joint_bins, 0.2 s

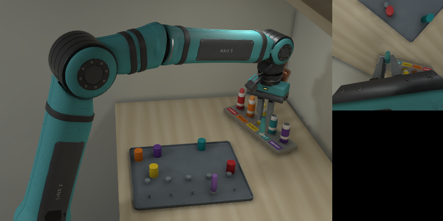R joints -37 14 89 0 78 -25, 643 446 145, 0 0 -100, -89 46 0, 16. Camera 486 -692 823, -10 86 -51, 99 12 0

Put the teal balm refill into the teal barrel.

123 142 105 128 138 124 32
